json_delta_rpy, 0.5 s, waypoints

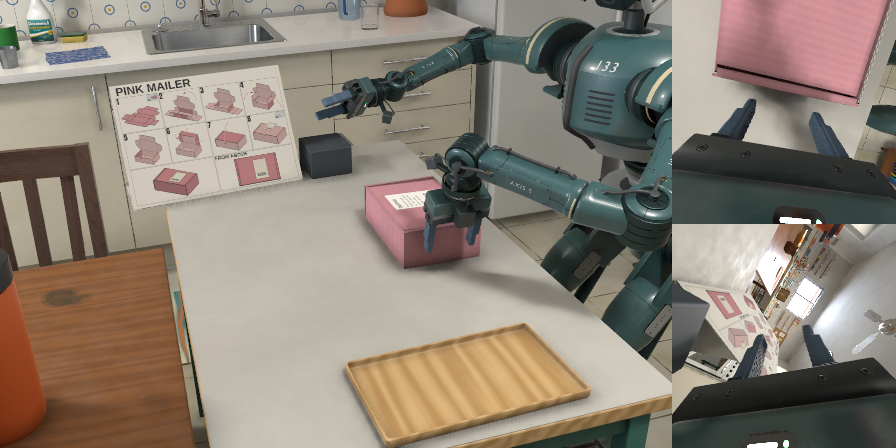R 583 -386 986, 96 27 -9, -12 69 71, 51. L 482 147 863, -1 -32 -95, -100 0 1, 75. Base. Camera 1000 1309 1515, -22 -87 -43, -96 27 -4

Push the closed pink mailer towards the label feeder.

{"right": {"position": {"x": 20.7, "y": -104.2, "z": 15.8}, "rotation": {"roll": -9.5, "pitch": -6.8, "yaw": -6.4}}, "left": {"position": {"x": 0.7, "y": -3.3, "z": -17.6}, "rotation": {"roll": 0.0, "pitch": 0.0, "yaw": -0.1}}, "base": {"forward": 0.0, "left": -0.1, "turn_left": 0.0}}
